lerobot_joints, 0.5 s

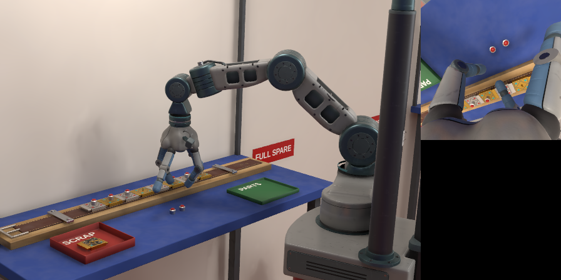R joints 80 -97 41 69 1 70 15, 551 -25 71, 0 0 -100, 100 3 0, 35, tips 0 -27 157, 123 0 139, 0 27 157, -122 0 140. Torso joints 552. Base. Camera -378 1567 703, 45 -85 -27, -88 -47 2
{"j1.pos": 79.9, "j2.pos": -96.8, "j3.pos": 41.3, "j4.pos": 68.7, "j5.pos": 0.7, "j6.pos": 69.9, "j7.pos": 14.6, "grip.pos": 22, "thumb_x.pos": 0.0, "thumb_y.pos": -27.0, "thumb_z.pos": 157.1, "index_x.pos": 123.2, "index_y.pos": 0.0, "index_z.pos": 138.9, "middle_x.pos": 0.0, "middle_y.pos": 27.0, "middle_z.pos": 157.3, "ring_x.pos": -122.3, "ring_y.pos": 0.0, "ring_z.pos": 139.7, "t1.pos": 552.3, "forward.pos": 0.0, "left.pos": 0.0, "turn_left.pos": 0.0}

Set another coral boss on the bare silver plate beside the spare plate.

{"j1.pos": 82.9, "j2.pos": -104.8, "j3.pos": 41.5, "j4.pos": 74.5, "j5.pos": 0.0, "j6.pos": 64.2, "j7.pos": 24.0, "grip.pos": 22, "thumb_x.pos": 0.0, "thumb_y.pos": -27.1, "thumb_z.pos": 157.1, "index_x.pos": 124.0, "index_y.pos": 0.0, "index_z.pos": 138.4, "middle_x.pos": 0.0, "middle_y.pos": 27.4, "middle_z.pos": 157.2, "ring_x.pos": -123.2, "ring_y.pos": 0.0, "ring_z.pos": 138.2, "t1.pos": 554.4, "forward.pos": 0.0, "left.pos": 0.0, "turn_left.pos": 0.0}
